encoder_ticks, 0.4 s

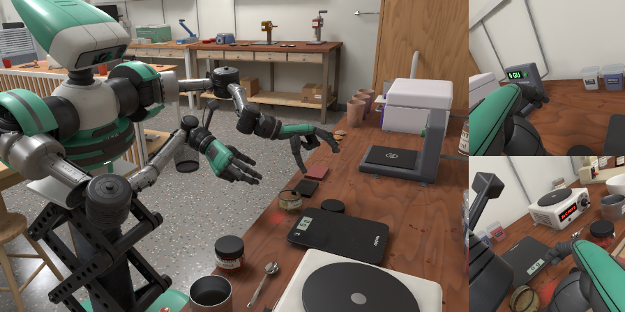R joints 71 3 -81 103 -2 -109 154, 508 122 129, 71 45 -54, 53 -85 -1, 85, tips 15 -3 124, 24 97 125, 6 96 125, -10 40 66, -22 39 59. L joints 98 49 -96 105 21 -79 115, 657 226 145, 58 0 -82, -63 -64 -44, 88, tips 15 5 124, 24 -99 126, 7 -98 125, -10 -41 66, -21 -39 59. Torso joints 234. Camera 907 -681 564, -45 80 -40, 88 48 -5
2859,2078,1123,3224,2029,807,3804,85,15,-3,124,24,97,125,6,96,125,-10,40,66,-22,39,59,3160,2606,956,3237,2282,1150,3361,88,15,5,124,24,-99,126,7,-98,125,-10,-41,66,-21,-39,59,234

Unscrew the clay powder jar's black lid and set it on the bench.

2859,2078,1123,3224,2029,807,3804,85,15,-4,124,24,97,125,6,97,125,-10,41,65,-22,39,59,3158,2606,956,3236,2281,1153,3363,88,15,5,124,24,-99,126,7,-98,125,-10,-41,65,-21,-39,59,234
